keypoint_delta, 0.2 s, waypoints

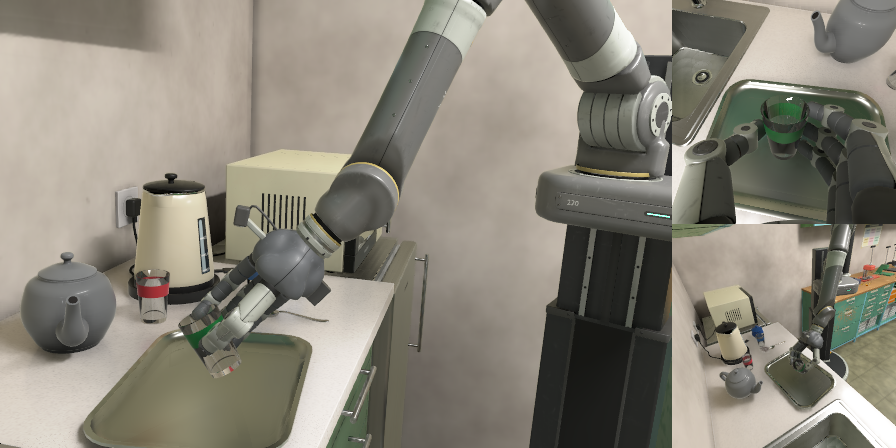R -144 332 786, -69 72 -7, -4 6 100, 46, tips 0 -35 175, 30 35 178, 0 34 178, -30 31 178. Camera 425, 1 22 98, 100 -5 0

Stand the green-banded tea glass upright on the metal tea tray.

R515520507474471513474468484t500520494i500486497m500487497r500491498
